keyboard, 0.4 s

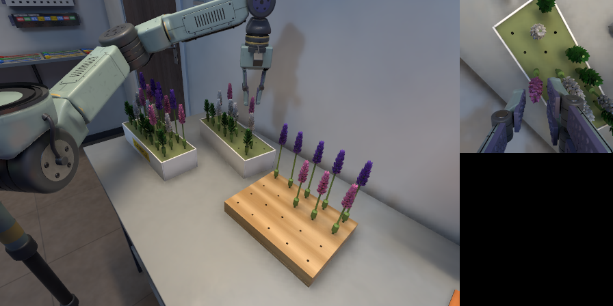R 75 258 678, 0 100 -1, -100 0 3, 24. Base. Camera 461, 1 56 83, 100 -2 0

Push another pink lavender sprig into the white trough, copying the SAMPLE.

> r18
